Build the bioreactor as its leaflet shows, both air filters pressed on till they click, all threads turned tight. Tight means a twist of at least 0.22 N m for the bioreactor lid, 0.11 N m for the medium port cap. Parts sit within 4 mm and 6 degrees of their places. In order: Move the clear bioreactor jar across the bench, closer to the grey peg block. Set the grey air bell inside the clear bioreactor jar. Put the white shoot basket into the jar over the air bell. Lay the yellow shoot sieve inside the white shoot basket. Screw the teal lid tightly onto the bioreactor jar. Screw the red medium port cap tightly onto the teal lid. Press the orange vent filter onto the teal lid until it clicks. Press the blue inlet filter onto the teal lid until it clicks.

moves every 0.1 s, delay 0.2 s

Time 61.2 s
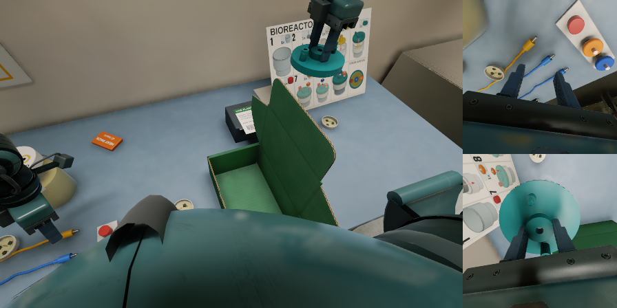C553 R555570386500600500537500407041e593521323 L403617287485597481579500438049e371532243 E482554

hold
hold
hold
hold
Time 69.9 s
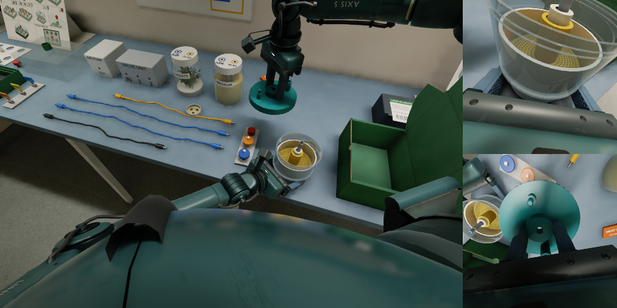C553 R530595375500600500457500590041e585523327 L545637340578537550554500416097e444596271 E482554

Re489478499
R500499501e490480498
R501499501e493488499
hold
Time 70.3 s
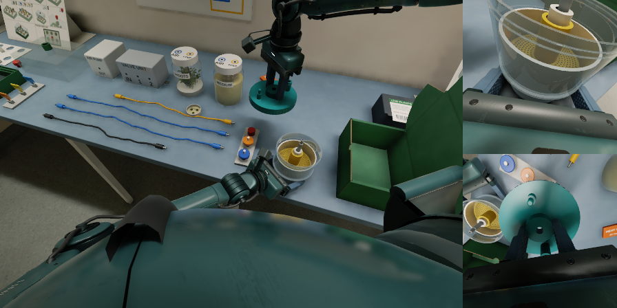C553 R530595375500600500457500590041e582515326 L545637340578537550554500416097e444596271 E482554

hold
R501500497
R505501487e515504495
R510501475e529510490
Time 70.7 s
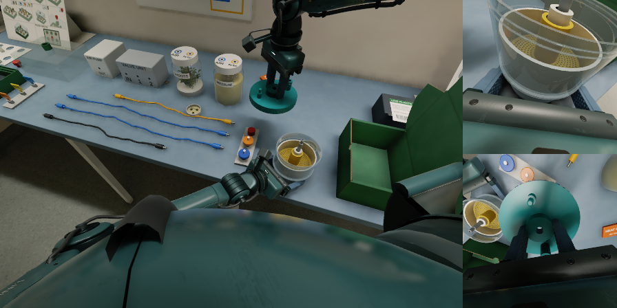C553 R530595375500600500457500590041e581513326 L545637340578537550554500416097e444596271 E482554

R516500463e539516485
R519500457e542516480
R520500453e543518476
R520500452499500500500
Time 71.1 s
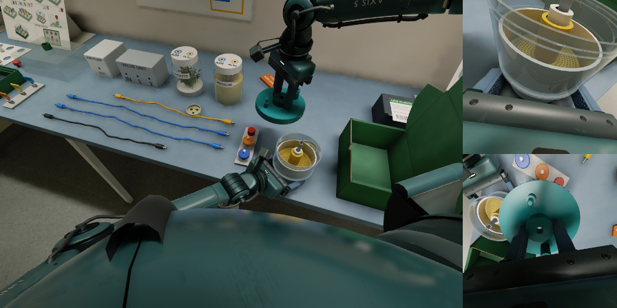C553 R536595361500600501457499590041e596518320 L545637340578537550554500416097e443596271 E482554

R520499455
R518501458
R512506472
R505511487
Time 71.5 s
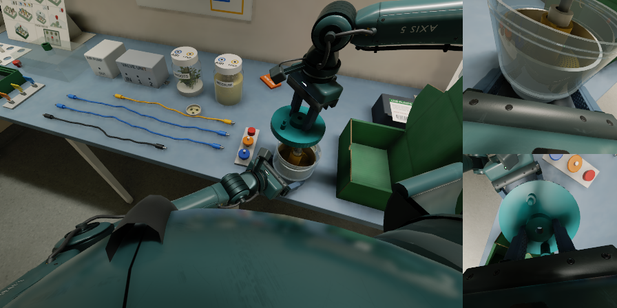C553 R544595343500600501457499590041e610524309 L545637340578537550554500416097e444596271 E482554

R501515497
R500516500e500509502
R500516500
R501516500
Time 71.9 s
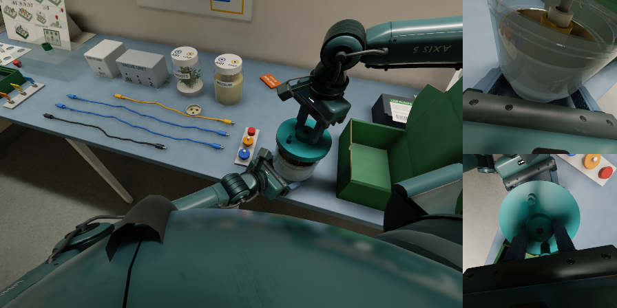C553 R546600339500600500457500590041e612527308 L545637340578537550554500416097e444596271 E482554

R500516500
R500516500
R500513500
R500511500
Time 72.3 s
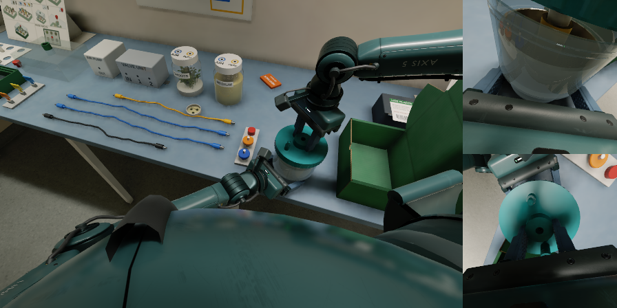C553 R546607340500600500457500590041e611529309 L545637340578537550554500416097e443596271 E482554

R500511500
R501513500
R501511499
L500501501
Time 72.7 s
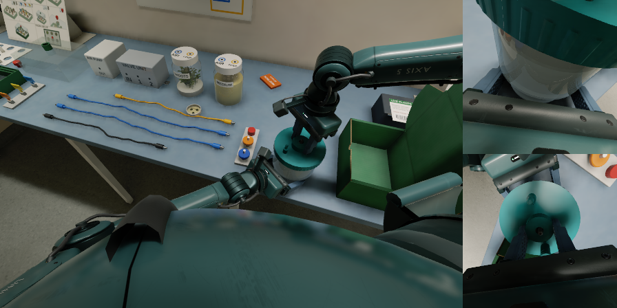C553 R546610340500600501457499590042e611530310 L545637340578537550554500416097e443596271 E482554

hold
hold
R500507498500523500500
R500507498499546500500
R500507498499558500500e499501501
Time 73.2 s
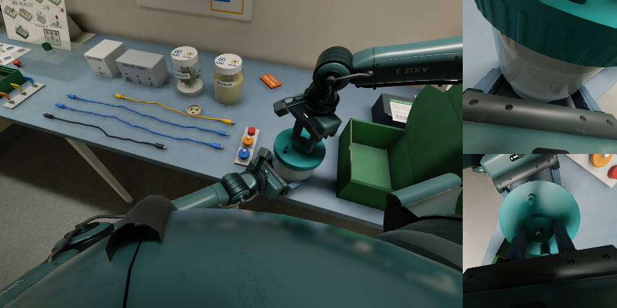C553 R546610340500600500459500591041e611530310 L545637340578537550554500416097e443596271 E482554

R500506498499559499500e497500503
R499506498499559499500e499500502
R499505499499559499500e499502502
R500505499499559500500e499503501
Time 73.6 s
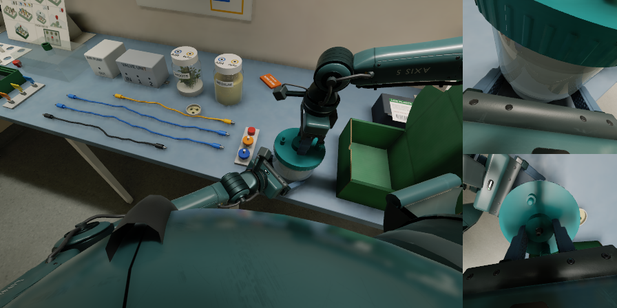C553 R546610340500600501537499593041e611531310 L545637341578538550554500416097e444596272 E482554

R500505499499559500500e499501501
R500504499498559500500e498500502
R500504500498559500500
R500504500498559500500
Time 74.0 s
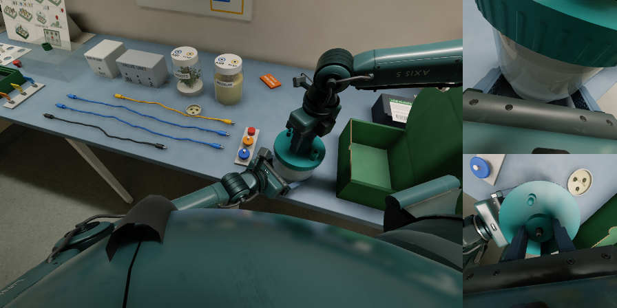C553 R546610340500600502594500534041e611531310 L545637341578538550554500416097e444596271 E482554

R501503500498559500500
R501503500498559500500
R501503499498559501500e501500499
R501502499498559501500
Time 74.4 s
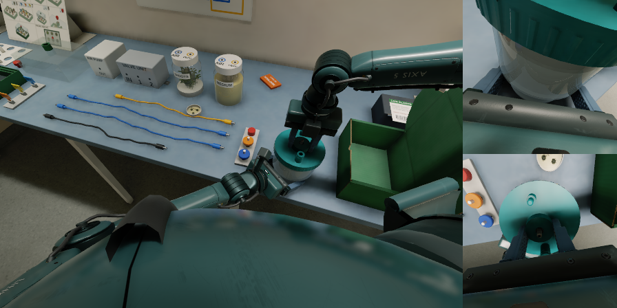C553 R546611340500600501589500454041e611533310 L545637340578538550554500416097e444596271 E482554

R501502499498559501500
R501502499499560501500
R501502498499555501500e502499498
R501502498499536501500
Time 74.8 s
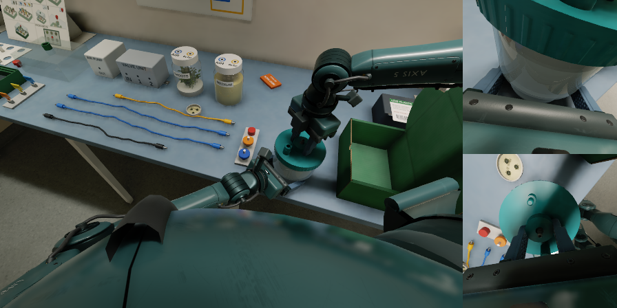C553 R546610340500600501525501403041e611533310 L545637340578538550554501416097e444596271 E482554

hold
hold
R501501498499501501500
hold
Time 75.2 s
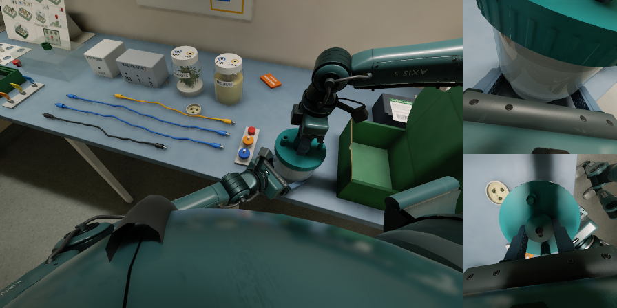C553 R546610340500600501484501401041e611531310 L545637340578537550554501416097e444596271 E482554

R501502498499501501516
hold
hold
R501501499499500500500
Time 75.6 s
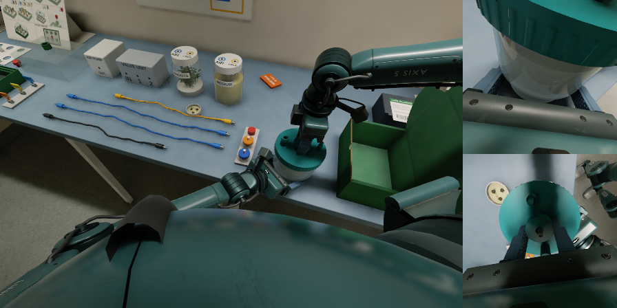C553 R546610340500600501483501401049e611532310 L545637340578537550554500416097e443596271 E482554

R501499499
R500493500
R500485501
R500481501
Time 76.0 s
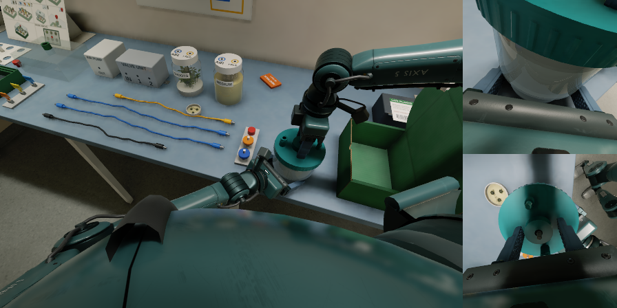C553 R546610339500600500483500401057e611531310 L545637340578537550554500416097e443596271 E482554

R499482500
R499489499
R499496499500496500500
R499500500500477500500
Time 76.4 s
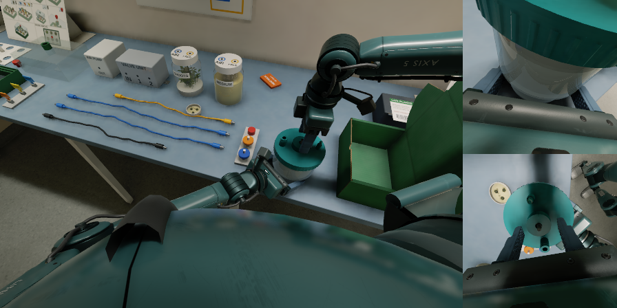C553 R546603340500600500483500401057e612530308 L545637340578537550554500416097e443596271 E482554

R499501500500455500500
R500501500500444500500e499498501
R500500500500441500500
R500500500500441501500
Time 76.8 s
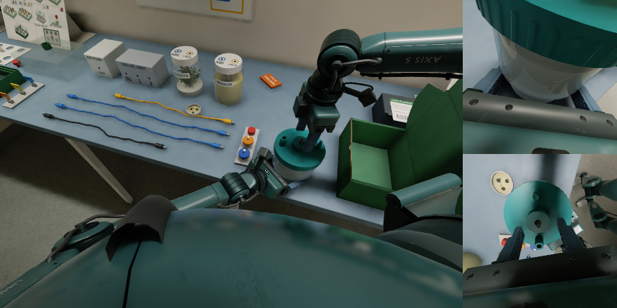C553 R545602339500600500525500403057e612530309 L545637340578537550554500416097e443595271 E482554

R500500500500441500500
R500500500500442500500e500498500
R500500500500441500500
R500500500500441500500
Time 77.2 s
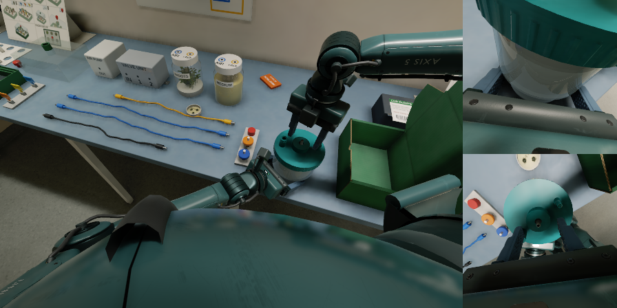C553 R546603339500600500589500454057e612530309 L545637340578537550554500416097e443596271 E482554

R500500500500441500500
R500500500500441500500e500498500
R500500500500441500500
R500500500500441501500
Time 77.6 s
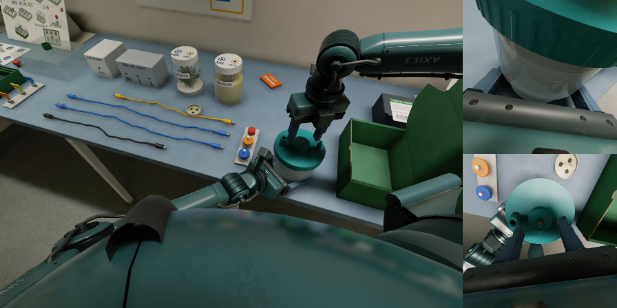C553 R545603339501600500593499535057e612530309 L545637340578537550554500416097e443596271 E482554

R500501500500442501500e501499499
R500500501500442500500
R500500501500441500500
R500500500500441500500
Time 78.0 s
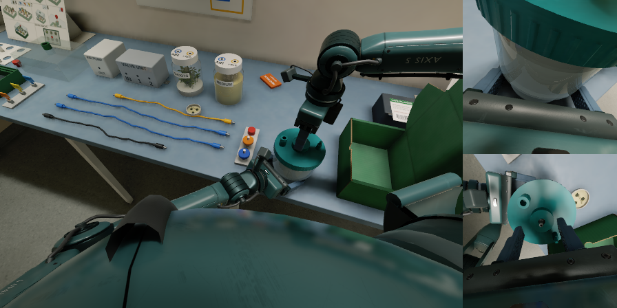C553 R545603339500600500536500593057e612530309 L545637340578537550554500416097e443596271 E482554

R500500500500442500500e500499500
R500500500500441500500
R500500500500441501500
R500500500500442501500e502499498
